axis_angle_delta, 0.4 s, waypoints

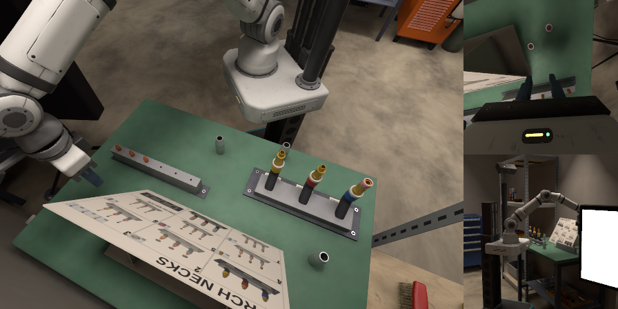R 616 346 161, -1 -1 -100, 62 -79 0, 35. Base. Camera 384 658 609, -18 -51 -84, -95 32 1

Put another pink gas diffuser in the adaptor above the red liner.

position: 7.4 2.3 -6.0; rotation: 0.03 -0.08 -1.00 6.0
base: 0.0 0.0 0.0
